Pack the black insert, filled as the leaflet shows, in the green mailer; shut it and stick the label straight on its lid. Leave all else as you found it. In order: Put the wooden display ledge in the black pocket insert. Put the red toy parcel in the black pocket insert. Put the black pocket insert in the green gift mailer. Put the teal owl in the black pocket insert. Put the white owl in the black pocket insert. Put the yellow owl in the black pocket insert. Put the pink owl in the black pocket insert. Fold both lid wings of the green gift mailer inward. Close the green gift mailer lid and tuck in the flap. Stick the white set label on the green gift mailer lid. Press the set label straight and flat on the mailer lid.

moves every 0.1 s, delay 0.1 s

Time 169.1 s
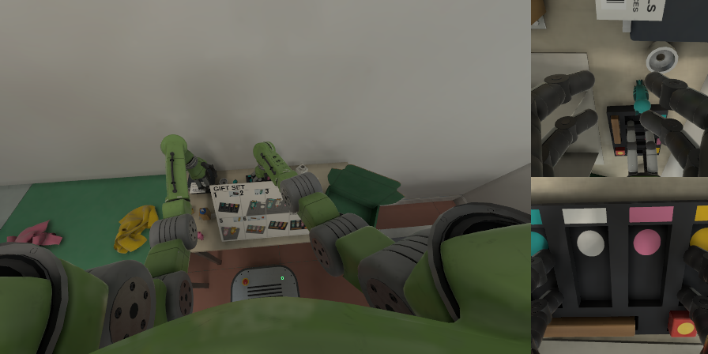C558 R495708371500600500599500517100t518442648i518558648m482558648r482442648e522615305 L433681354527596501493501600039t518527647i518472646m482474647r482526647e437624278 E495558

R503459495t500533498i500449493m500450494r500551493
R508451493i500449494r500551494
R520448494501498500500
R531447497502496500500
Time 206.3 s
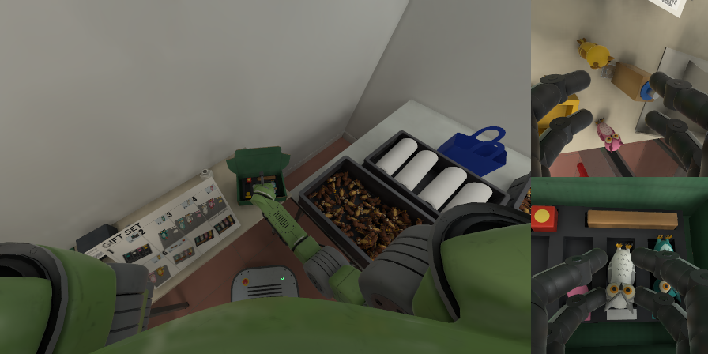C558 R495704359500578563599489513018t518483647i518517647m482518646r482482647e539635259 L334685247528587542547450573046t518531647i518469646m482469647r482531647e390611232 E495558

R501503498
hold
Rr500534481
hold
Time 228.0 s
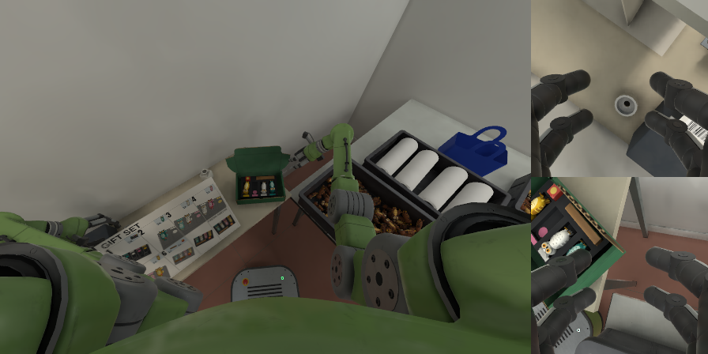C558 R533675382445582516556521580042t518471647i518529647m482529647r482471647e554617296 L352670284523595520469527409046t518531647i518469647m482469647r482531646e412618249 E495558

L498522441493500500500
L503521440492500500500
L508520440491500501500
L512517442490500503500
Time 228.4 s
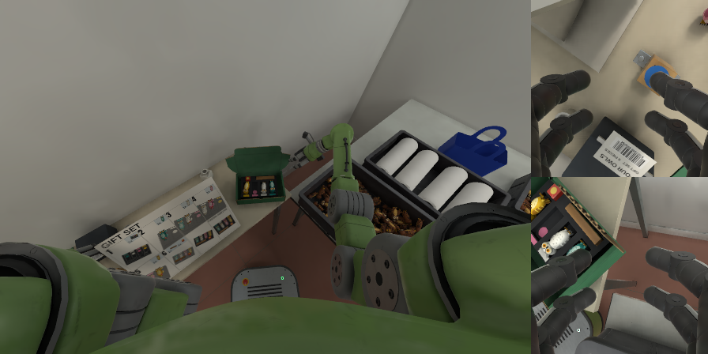C558 R533675382445582516556521580042t518471647i518529647m482529647r482471647e554617296 L351680260524596512469519407046t518531647i518469647m482469647r482531646e414623243 E495558

L516513448488501505500
L516508458487502507500
L511504476490501505500
L505501492
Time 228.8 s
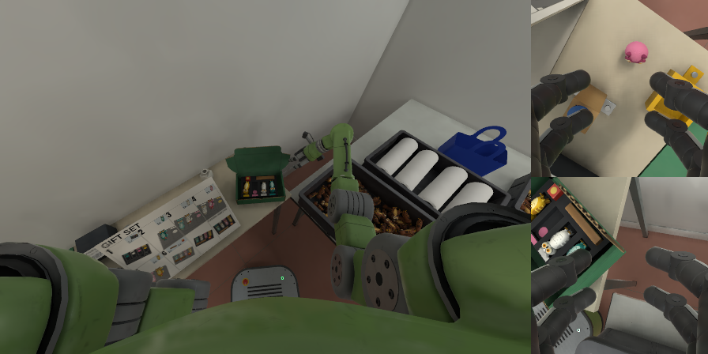C558 R533675383445582516556521580042t518471647i518529647m482529647r482471647e554617297 L357685240517598497467503406046t518531647i518469647m482469647r482531646e424629240 E495558

hold
hold
L499514499500503500500
L500527499500505500500
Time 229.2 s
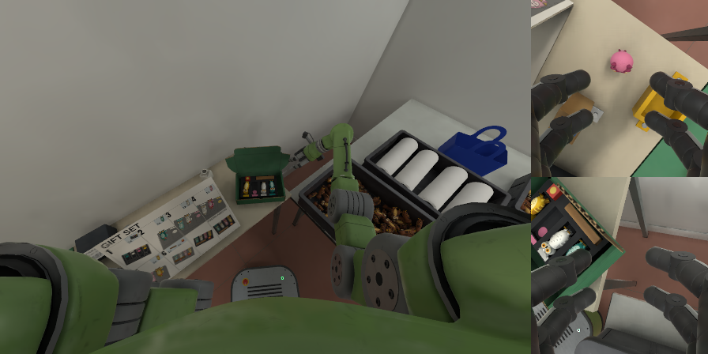C558 R533675382445582516556521580042t518471647i518529647m482529647r482471647e554617296 L357686239516598494467500406046t518531647i518469647m482469647r482531646e424630240 E495558

L501531500500504500500
L501526500500502501500
L502523499500501501500
L502520499
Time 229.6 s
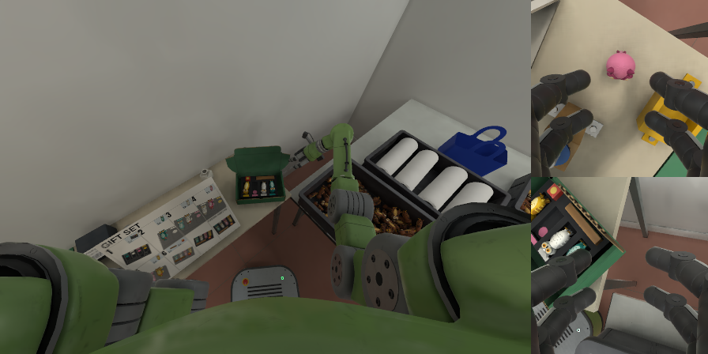C558 R533675382445582516556521580042t518471647i518529647m482529647r482471647e554617296 L357698239517598494462500407046t518531647i518469647m482469647r482531646e424634241 E495558

L501512499
hold
hold
L501499499
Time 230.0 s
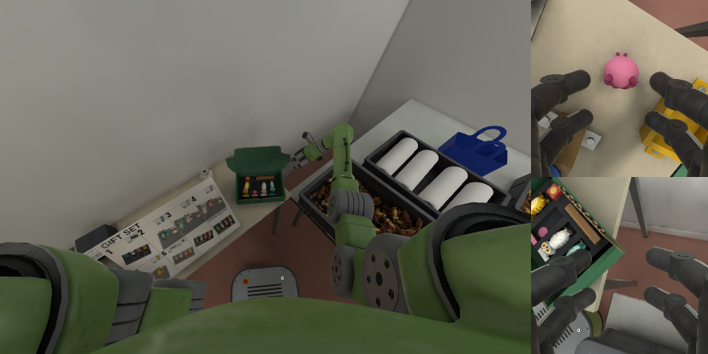C558 R533675382445582516556521580042t518471647i518529647m482529647r482471647e554617296 L358702239516598493462500407046t518531647i518469647m482469647r482531646e424635241 E495558

hold
hold
L501499499
L502499499
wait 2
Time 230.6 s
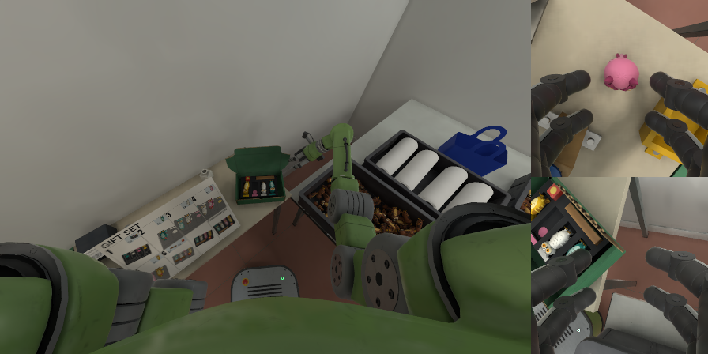C558 R533675382445582516556521580042t518471647i518529647m482529647r482471647e554617296 L358702239516599494462500407046t518531647i518469647m482469647r482531646e425635240 E495558

hold
Lt500494500i500506500m500506500r500495500
Lt500489500i500512500m500511500r500489500
Lt500488500i500512500m500512500r500488500
Lt500497499i500505499m500505499r500495499
Lt500485495i500522492m500522492r500479493
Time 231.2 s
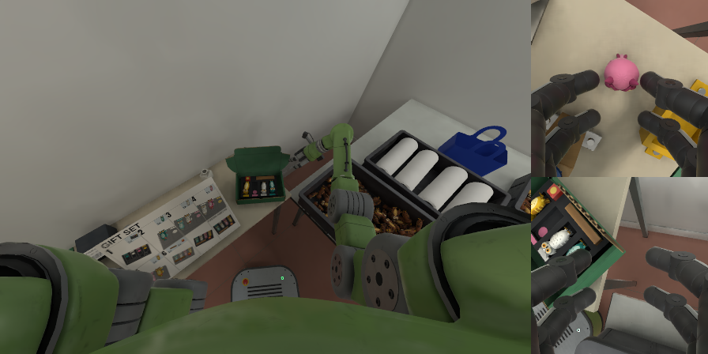C558 R533675382445582516556521580042t518471647i518529647m482529647r482471647e554617296 L358702239516598494462500407025t518520647i518479647m482479647r482521646e425635240 E495558

Lt500499500i500501500m500503500r500497500
Lt500488496i500516494m500515495r500486495
Lt500476489i500533483m500524487r500476487
Lt500469483i500542473m500534477r500466477
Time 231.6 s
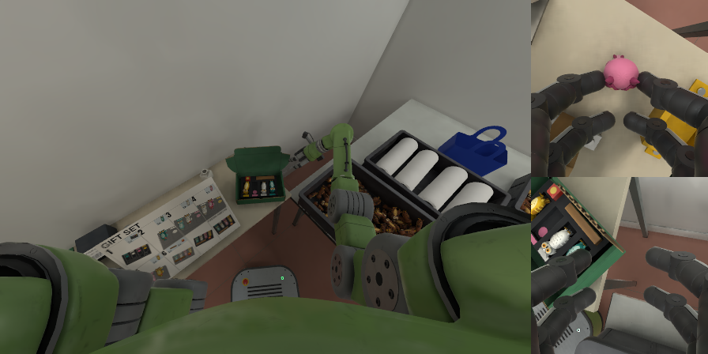C558 R533675382445582516556521580042t518471647i518529647m482529647r482471647e554617296 L358702239516598494462500407020t518519646i518482646m482492643r482509643e425635240 E495558

Lt500473486i500537478m500523485r500477485
Lt500475488i500534482m500520488r500480489
Lt500478490i500531485m500517491r500483492
Lt500479491i500529486m500515492r500485493
R500501491503498500500t500506500i500494500m500494500r500506500 Lt500481492i500527488m500513494r500487494
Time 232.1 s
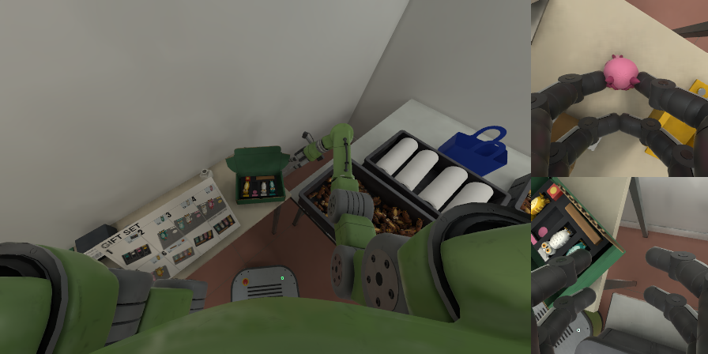C558 R533675382445582516556521580042t518471647i518529647m482529647r482471647e554617296 L358702239516598494462500407019t518518646i518483646m482495641r482506642e425635240 E495558

R499505476506495500500t500511500i500489500m500489500r500511500 Lt500482494i500525490m500511495r500489495
R489510464508491499500t500512500i500488500m500488500r500512500 Lt500484494i500523491m500510496r500491496
R473513460508487498500t500504499i500494498m500494498r500506498 Lt500485494i500521491m500508496r500492496
R458514465507484498500t500515494i500478491m500478491r500522491 Lt500488495i500518493m500505498r500496498
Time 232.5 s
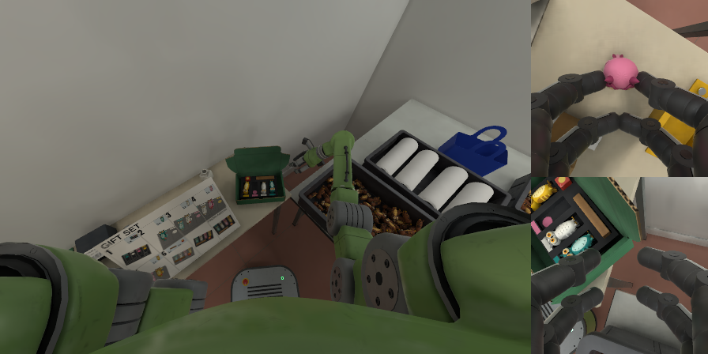C558 R530678372445581519549513586021t518482647i518519647m482519647r482481647e551623283 L358702239516599493462500407019t518518646i518483646m482495642r482506642e425635240 E495558

R449514474505484498500t500503500i500497500m500497500r500503500 Lt500491497i500514496m500501500r500499500
R445513484504484498500t500511496i500485494m500485494r500515494 Lt500492498i500511497m500498501r500502501
R443513490503484498500t500495503i500507504m500507504r500493504 Lt500493498i500510497m500497501r500503501
R442513495503484499500t500496502i500506503m500506503r500494503 Lt500494498i500508497m500496501r500504501
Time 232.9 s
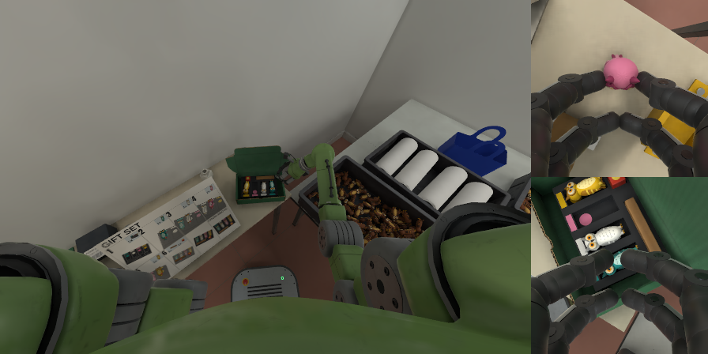C558 R509684363444582512528505596000t518490644i518506642m482507642r482493643e544626279 L358702239516598494462500407020t518518647i518482646m482493643r482508643e425635241 E495558

R442512499503484499500 Lt500495498i500506498m500495501r500505501
R445513503503482499500t500498501 Lt500496499i500505499m500495502r500505502
R449515507502480499500 Lt500495498i500508498m500499501r500501501
R461519507501482499500 Lt500492497i500513496m500505498r500495499
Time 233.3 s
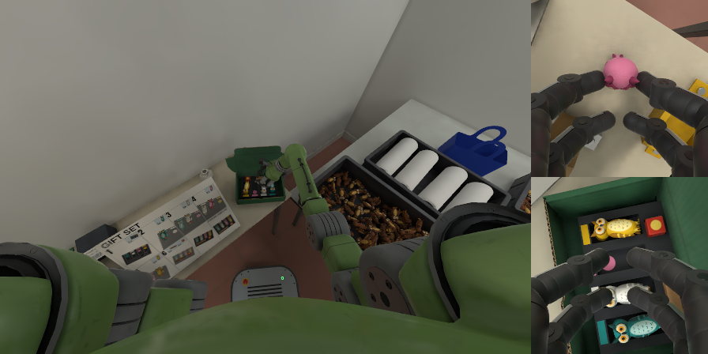C558 R485690362445583501503501600013t518485646i518514646m482514646r482485646e536625290 L358702239516598493462500407021t518519647i518481647m482488645r482513645e425635241 E495558

R478522505501488499500 Lt500489496i500516494m500509496r500491496
R493519501 Li500515495m500507497r500493497
R500509499501499500500 Lt500491497i500513495m500502499r500498499
Lt500492497i500512496m500499500r500501500
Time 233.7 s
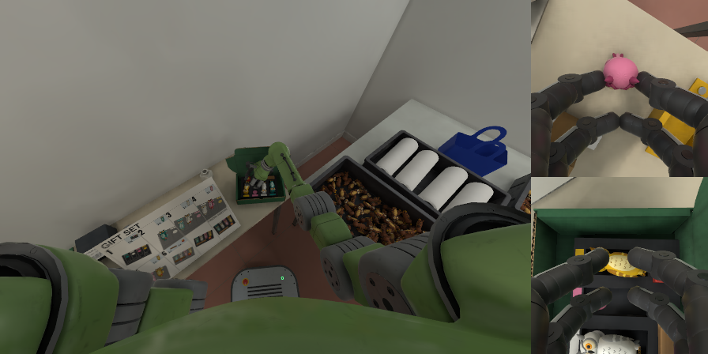C558 R476698363446584493488500599014t518485646i518514647m482515646r482485646e532623296 L358702239516598493462500407020t518518646i518482646m482494642r482507643e425635240 E495558

Lt500493498i500511497m500498501r500501501
R501499499 Li500510497r500502501
Lt500492497i500511496m500500501r500500501
Li500511497
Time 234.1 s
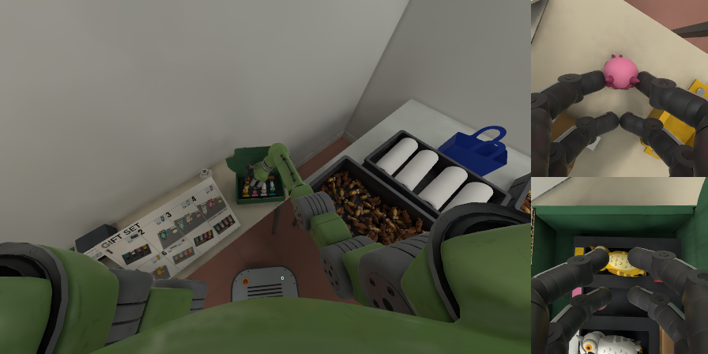C558 R476698364446584494488500599014t518485646i518514647m482515646r482485646e532624297 L358702239516598494462500407021t518518647i518482646m482492643r482509643e425635241 E495558

R502500500 Lt500493497i500509497m500499500r500501500
Lt500494498m500498500r500502500
Lt500495499i500507498m500497501r500503501
L501500499t500494498i500510497m500499500r500501500
